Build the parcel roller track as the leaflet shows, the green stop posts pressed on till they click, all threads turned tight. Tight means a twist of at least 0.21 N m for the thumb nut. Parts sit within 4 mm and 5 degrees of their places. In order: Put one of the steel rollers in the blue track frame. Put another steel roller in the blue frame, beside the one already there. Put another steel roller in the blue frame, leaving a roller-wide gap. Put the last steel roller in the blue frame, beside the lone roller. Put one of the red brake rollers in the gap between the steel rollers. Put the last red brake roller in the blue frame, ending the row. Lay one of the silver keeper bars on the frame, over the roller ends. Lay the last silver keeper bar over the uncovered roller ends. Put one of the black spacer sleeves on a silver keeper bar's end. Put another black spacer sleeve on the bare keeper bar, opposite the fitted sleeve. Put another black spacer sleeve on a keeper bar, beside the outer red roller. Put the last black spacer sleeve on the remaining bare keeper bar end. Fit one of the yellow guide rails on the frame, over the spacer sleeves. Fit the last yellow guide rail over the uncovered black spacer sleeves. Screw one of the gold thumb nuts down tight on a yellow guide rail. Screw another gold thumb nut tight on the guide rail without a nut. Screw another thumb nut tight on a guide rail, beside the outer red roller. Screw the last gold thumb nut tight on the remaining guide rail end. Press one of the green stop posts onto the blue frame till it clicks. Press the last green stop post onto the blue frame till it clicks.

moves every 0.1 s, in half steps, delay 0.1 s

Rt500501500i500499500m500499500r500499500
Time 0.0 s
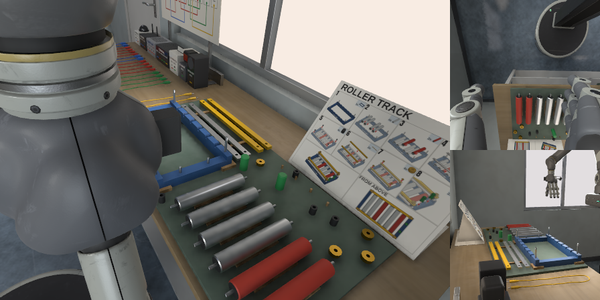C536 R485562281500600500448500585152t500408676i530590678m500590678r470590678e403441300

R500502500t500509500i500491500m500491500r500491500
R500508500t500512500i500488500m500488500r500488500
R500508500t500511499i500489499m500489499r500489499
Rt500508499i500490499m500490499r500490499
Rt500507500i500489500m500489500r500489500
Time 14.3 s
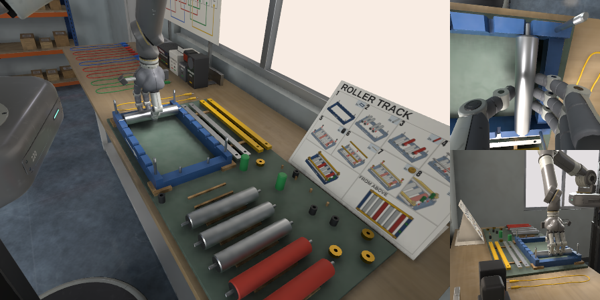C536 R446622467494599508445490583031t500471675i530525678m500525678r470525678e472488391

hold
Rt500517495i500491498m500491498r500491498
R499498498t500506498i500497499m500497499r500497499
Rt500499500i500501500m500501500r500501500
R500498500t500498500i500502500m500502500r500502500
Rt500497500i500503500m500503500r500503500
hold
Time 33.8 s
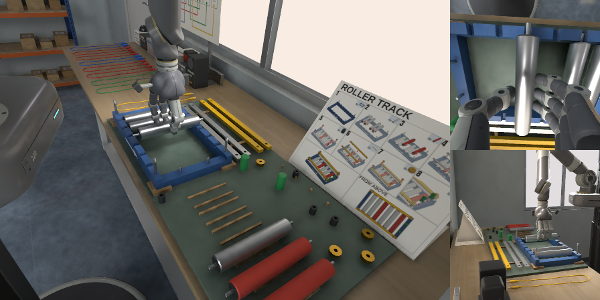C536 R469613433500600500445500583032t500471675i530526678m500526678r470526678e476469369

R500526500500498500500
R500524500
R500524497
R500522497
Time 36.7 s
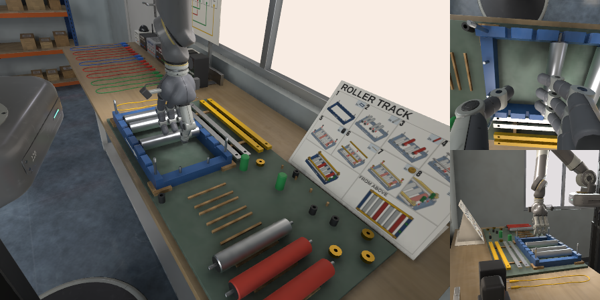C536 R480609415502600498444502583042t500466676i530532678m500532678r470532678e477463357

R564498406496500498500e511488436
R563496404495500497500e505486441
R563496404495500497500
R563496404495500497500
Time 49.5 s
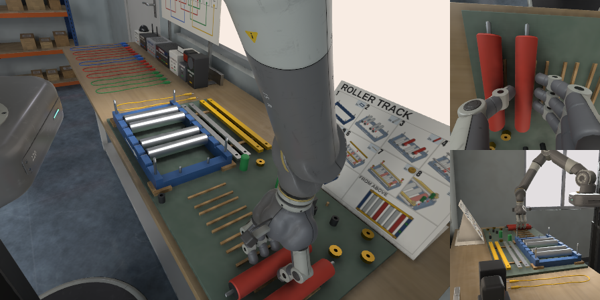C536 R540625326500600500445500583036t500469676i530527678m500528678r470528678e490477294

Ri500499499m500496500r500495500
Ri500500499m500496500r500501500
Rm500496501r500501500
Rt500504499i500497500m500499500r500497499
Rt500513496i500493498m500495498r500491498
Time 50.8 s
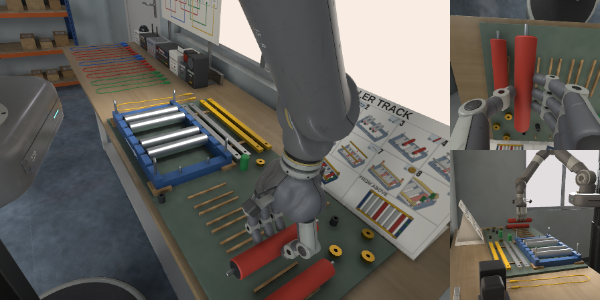C536 R538607329501600501445500584028t500471675i530522678m500523678r470523678e481466294

R448464581e480468532
R439480591501498502500e489474546
R435490597
R435496600501500502500
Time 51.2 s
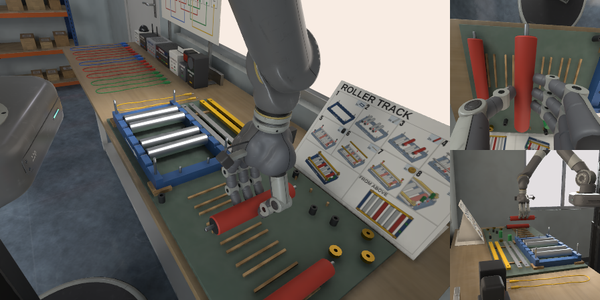C536 R526600346500600501444500583028t500471675i530522678m500523678r470523678e476458302

R434498598
R434500598503500503500
R434500598
R434498598
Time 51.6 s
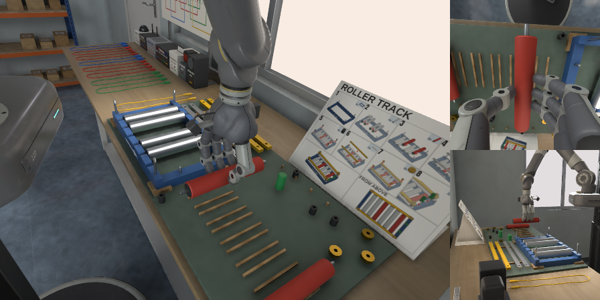C536 R511600369499600501445498583028t500471675i530522678m500523678r470523678e476455315

R434498598501500502500
R434498598
R435500597e504508557
R434500598504500502500e502510558
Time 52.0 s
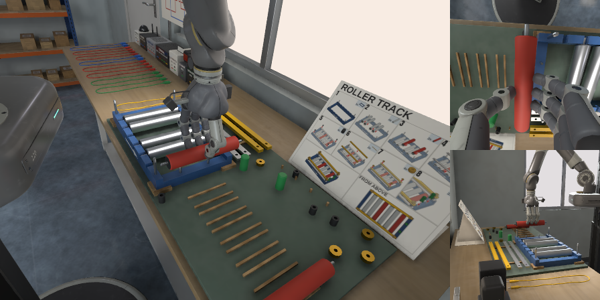C536 R497600391499600502445498583028t500471675i530522678m500523678r470523678e475454330

R434498598e498508562
R434496598
R434498598
R435500600
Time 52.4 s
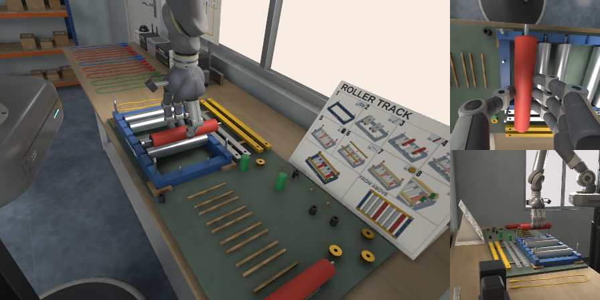C536 R482600413498600503445497583028t500471675i530522678m500523678r470523678e475456344

R435500597501500502500
R435504597504500502500
R439508591
R448518575
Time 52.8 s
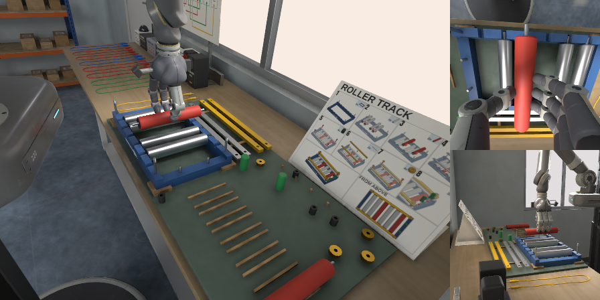C536 R468601435497600504445495583028t500471675i530522678m500523678r470523678e473461361

R463528555
R482536528
R495536507
R500520497
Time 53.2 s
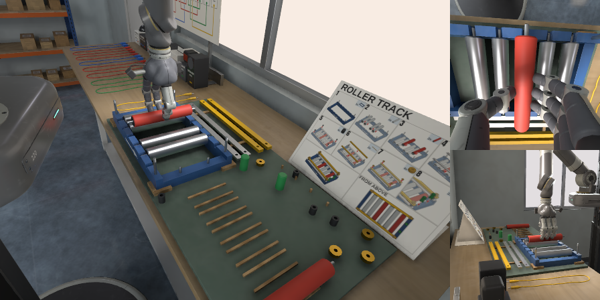C536 R461607445497600504445496583028t500471675i530522678m500523678r470523678e471467373

hold
hold
R500498500
R500500500
R500508500
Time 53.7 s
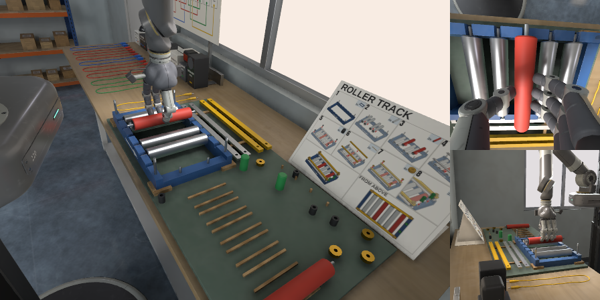C536 R461610445497600504445495583028t500471675i530522678m500523678r470523678e472469374

R500516500
R500524500
R499526498e509518511
R500526497
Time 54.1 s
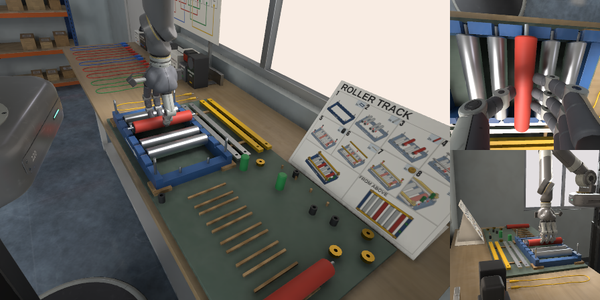C536 R461614445497600504445495583028t500471675i530522678m500523678r470523678e472471376

R502524499
R500520500
R497516500
R499508498
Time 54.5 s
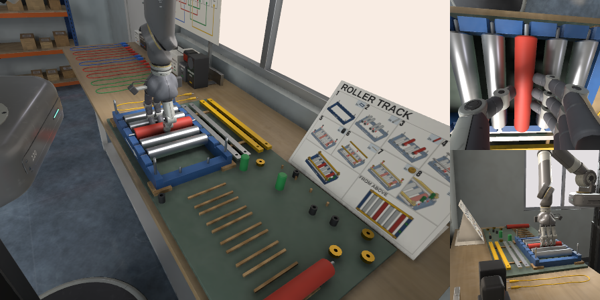C536 R461619445497600504445495583028t500471675i530522678m500523678r470523678e474475379

hold
hold
hold
Rt500520493i500489496
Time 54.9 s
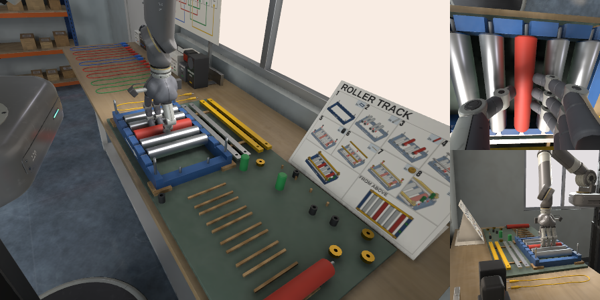C536 R461621444497600505445495583028t500471675i530522678m500522678r470522678e474475379

R500496500t500510497i500495498m500495498r500494498
R500494500t500499500i500501500m500501500r500501500
Rt500498500i500502500m500502500r500502500
Rt500498500i500503500m500503500r500503500
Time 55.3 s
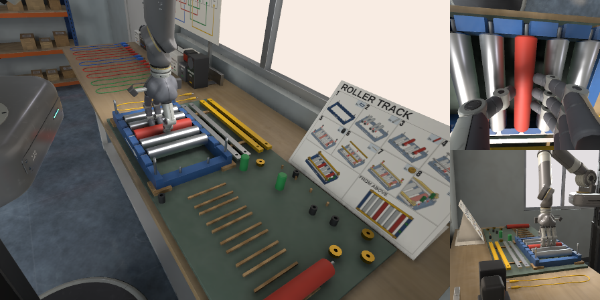C536 R461620445497600505445495583030t500470675i530523678m500523678r470523678e474475379

Rt500498500
Rt500498500
R500498500t500495500i500504500m500504500r500504500
R500484500t500493500i500507500m500506500r500506500
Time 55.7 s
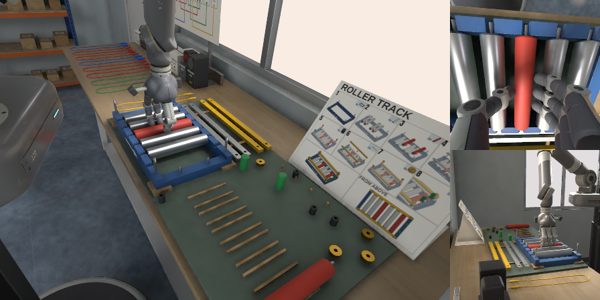C536 R461620445497600505445495583033t500469675i530526678m500526678r470526678e474475379

R502468496t500493500i500506500
R508454485t500496501
R521450469t500502501i500501500
R540460442r500501500
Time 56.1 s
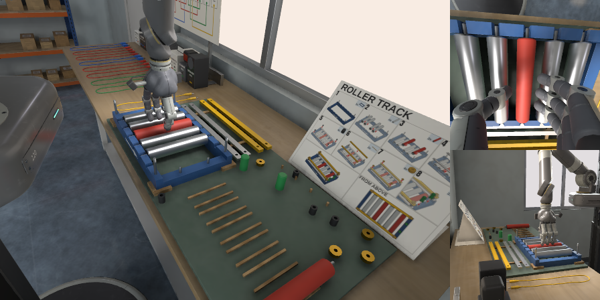C536 R462614443498600505445495583045t500463675i530532678m500531678r470531678e473470375

R555476417t500503500
R563488404
R566494402497500500500
R566498402
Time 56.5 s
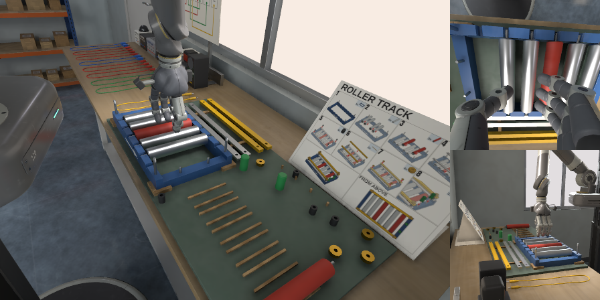C536 R473607427498600505445495583043t500465676i530532678m500532678r470532678e476462360

R566500402e516488426
R566498402499500498500e515490425
R565498400e509490427
R565498400497500500500
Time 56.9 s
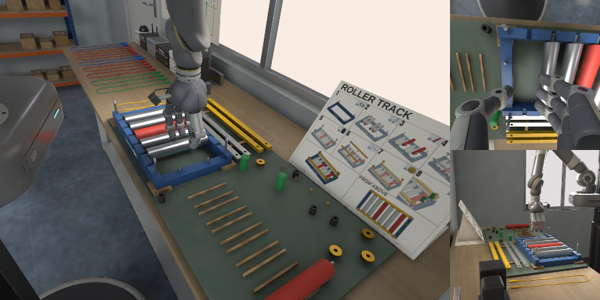C536 R487607405498600504445496583043t500465676i530532678m500532678r470532678e479459343

R568498401
R568500401497500500500
R565500400
R565498403496500498500
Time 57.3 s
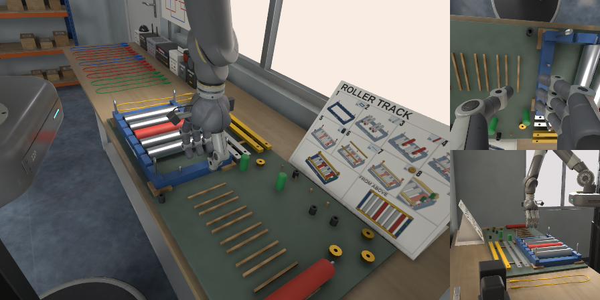C536 R502606383498600503444496583043t500465676i530532678m500532678r470532678e480458327

R566498402
R568498401
R566498399
R566498402
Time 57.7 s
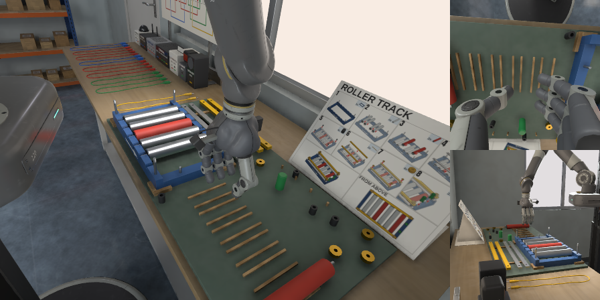C536 R517606361499600502444498583043t500465676i530532678m500532678r470532678e480459312

R565498403e499516440
R566498402497500497500e499520443
R568498401
R566500402
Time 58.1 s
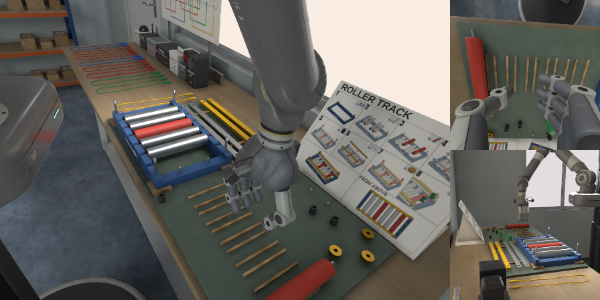C536 R532606338499600501444499583043t500465676i530532678m500532678r470532678e479462298

R563504404
R552514419497502500500
R540522439
R524528469499500498500
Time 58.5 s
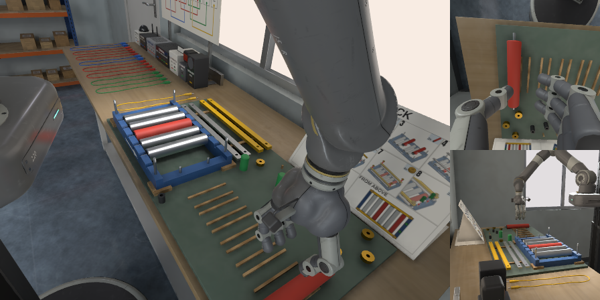C536 R545607318499600501445499583043t500465676i530532678m500532678r470532678e481469288

R509532489
R502520499
hold
hold
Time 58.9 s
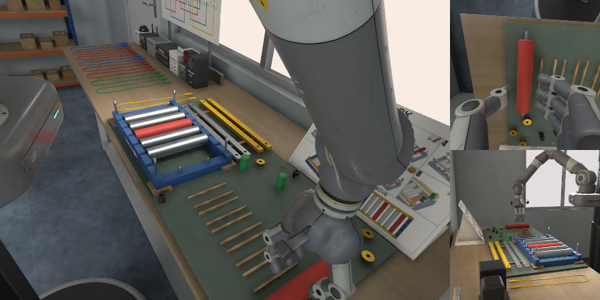C536 R548613313499600500445499583043t500465676i530532678m500532678r470532678e484474287

hold
hold
R500520500
R497538500
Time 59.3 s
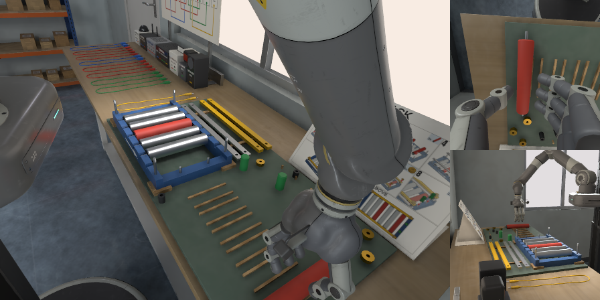C536 R548613313500600500445500583043t500465676i530532678m500532678r470532678e484473287

R499544498
R500540500499500498500
R497534500
R498524501
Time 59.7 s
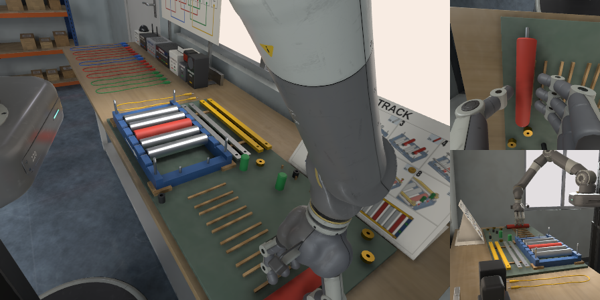C536 R548623313500600500445500583043t500465676i530532678m500532678r470532678e488479287

R500512500
hold
hold
R500500500t500505500i500496500m500496500r500495500
R502502499
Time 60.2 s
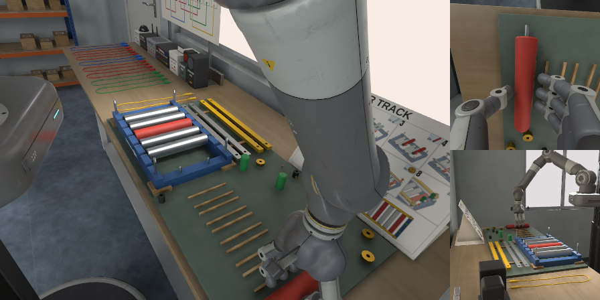C536 R548625313500600500445500583043t500466676i530532678m500532678r470532678e489480288

Rt500505500i500495500m500496500r500495500
Rt500505500i500495500m500496500r500495500
Rt500505500i500496500m500496500r500495500
Rt500499500i500495500m500496500r500499500
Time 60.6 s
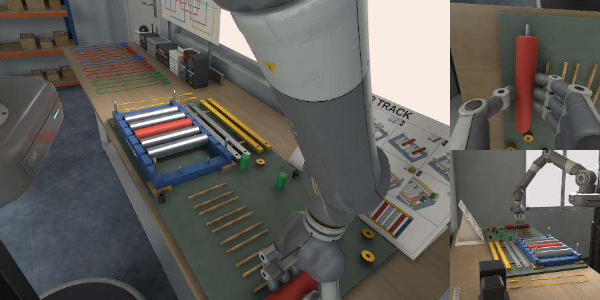C536 R548625313500600500445500583033t500470676i530527678m500527678r470527678e489481287

Rt500502499i500499500m500501500r500499499
Rt500510497i500497499m500497499r500495498
Rt500520493i500493497m500493497r500491497
Rt500525490i500489496m500488496r500487496
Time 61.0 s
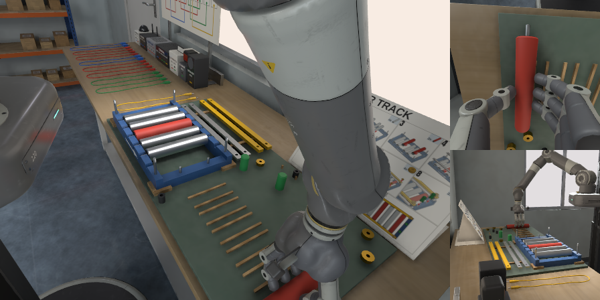C536 R548625313500600500445500583030t500472676i530525678m500526678r470525678e489481287

R500496500t500523491i500488496
R500482500
R500464500
R498440501
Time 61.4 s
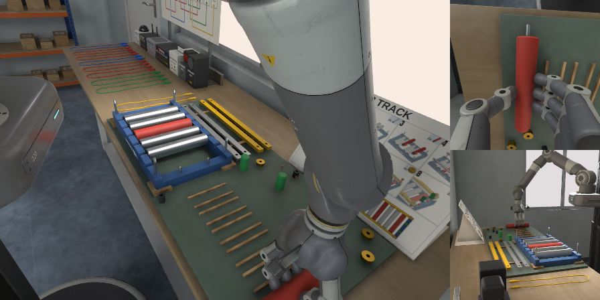C536 R548623313500600500445501583028t500473675i530525678m500525677r470525678e489480287

R497422503501500502500e465458493
R490422513e463456497
R481432530
R464448557
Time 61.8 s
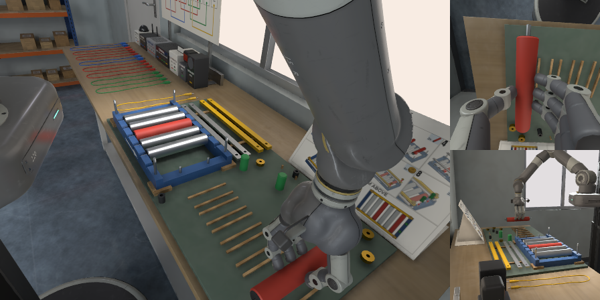C536 R547607315500600500444500583028t500473675i530525678m500525677r470525678e482471287

R450462577501500502500
R440478590
R435490597
R435496600501500502500
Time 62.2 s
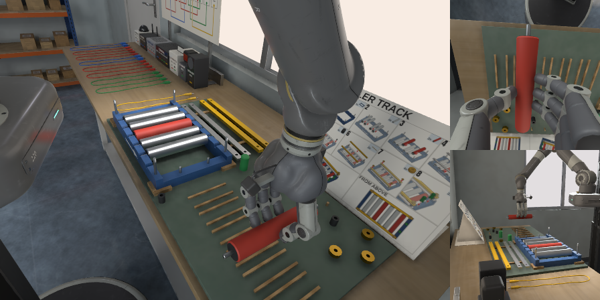C536 R535600333500600501445499583028t500473675i530525678m500525677r470525678e476461295

R434498598503500503500
R433498597e502488543
R432500599
R434500601503500500500
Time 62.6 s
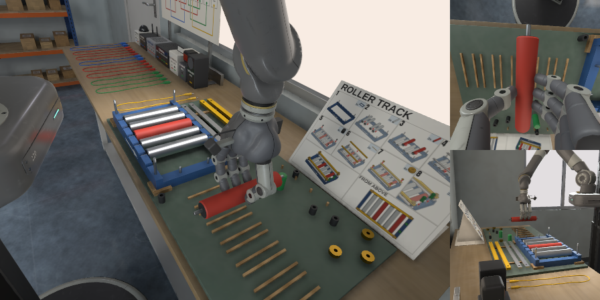C536 R520600355499600501445498583028t500473675i530525678m500525677r470525678e476457306

R434498601504500502500
R434498598
R435498597
R434498598501500502500
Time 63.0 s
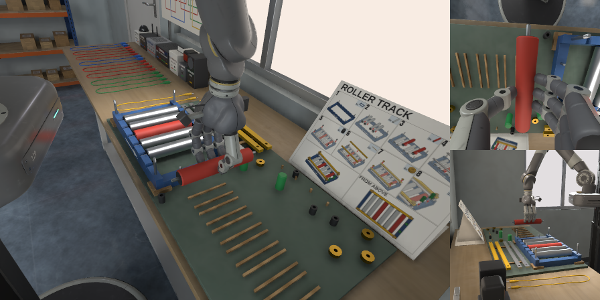C536 R506600377498600503445497583028t500473675i530525678m500525677r470525678e476454319

R432500599
R434504598503500503500
R437510593
R450520574
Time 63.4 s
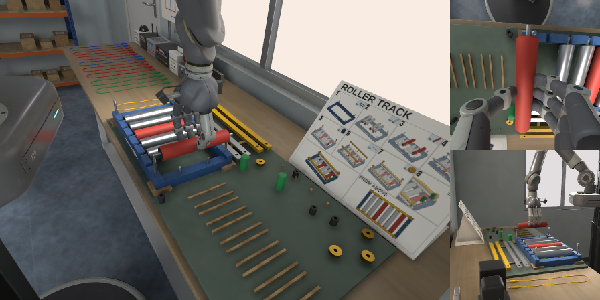C536 R491601399497600503445496584028t500473675i530525678m500525677r470525678e476455335

R464528554503498500500
R482534528
R495536507e517524520
R500520500e512516505
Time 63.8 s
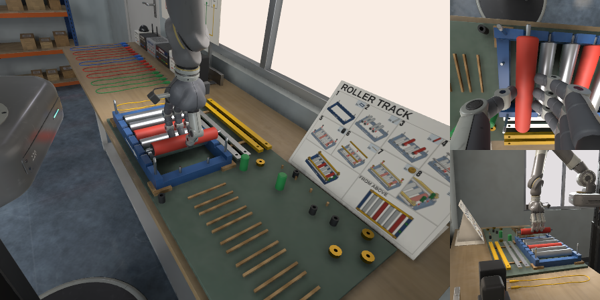C536 R484608409497600504445495583028t500473675i530525678m500525677r470525678e478460347

hold
hold
hold
R502510499
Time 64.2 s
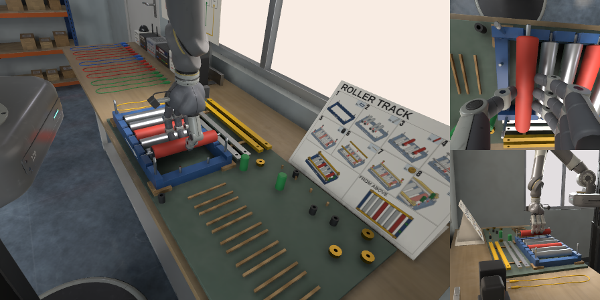C536 R484610409497600504445495583028t500473675i530525678m500525677r470525678e480462348

R502520499
R500524500
R499526498
R500526497
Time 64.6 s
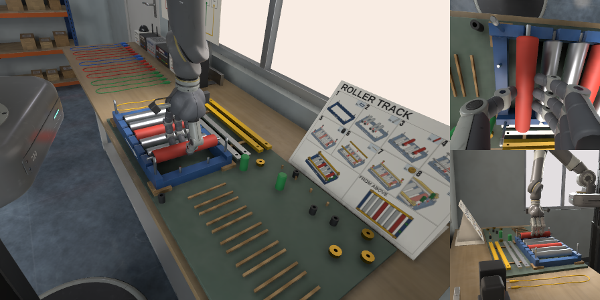C536 R484615409497600504445495583028t500473675i530525678m500525677r470525678e481464350

R500524500
R500520500
R500516500
R499508498
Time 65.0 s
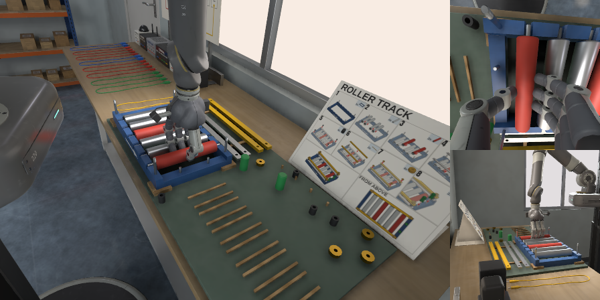C536 R485620409497600504445495583028t500473675i530525678m500525677r470525678e483467353

hold
hold
Rt500520493
Rt500510497i500494498m500495498r500494498
R500494500t500499500i500501500m500501500r500501500
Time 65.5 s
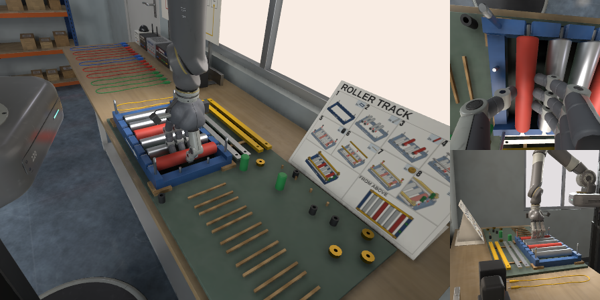C536 R484621409497600504444495583028t500473675i530525678m500525677r470525678e483468354

Rt500499500i500502500m500502500r500502500
Rt500498500i500503500m500503500r500503500
hold
Rm500501500
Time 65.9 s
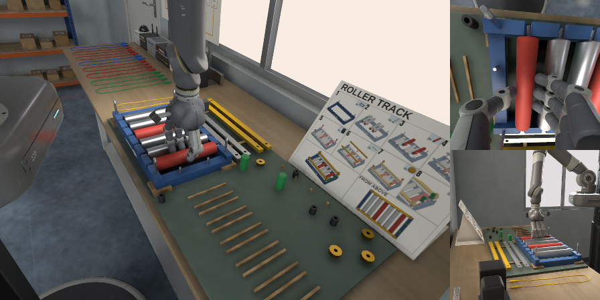C536 R484620409497600505445495583032t500472676i530527678m500527677r470527678e483467353

Rt500498500r500501500
R500496500t500504500i500495500m500496500r500495500
R500482500i500490500m500490500r500490500
R501468502t500501500i500498500m500498500r500498500
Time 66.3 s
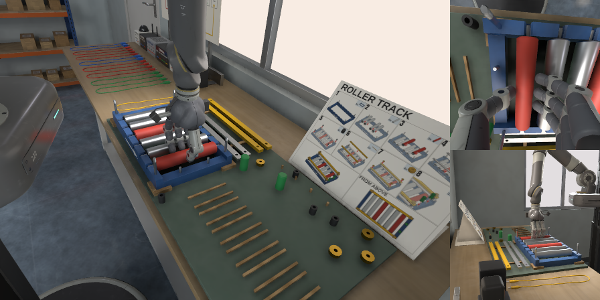C536 R484620409497600504445495583033t500471676i530528678m500527677r470527678e483467353

R506464516500496500500t500507498i500498499m500498499r500498499
R513468534500486500500t500504500i500496500m500497500r500496500
R521476556500464500500i500496500r500496500
R526484570500444500500t500503501i500496501m500497501r500496501
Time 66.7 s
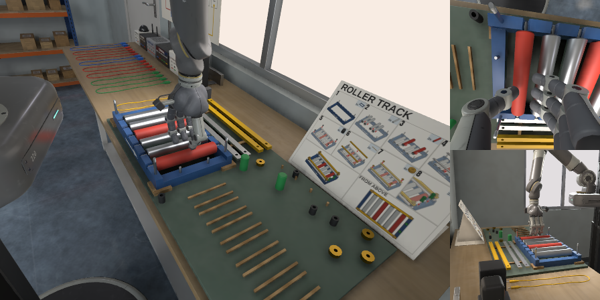C536 R487612414497600504437495578021t500477675i530521678m500521677r470521678e482465350

R530490579499432498500t500503500i500499500m500499500r500498500
R532494583499426498500t500512496i500494498m500495498r500494498
R530498585500426500500t500503499i500498499m500498499r500498499
R530500585502426499500t500507498i500496499m500496499r500496499
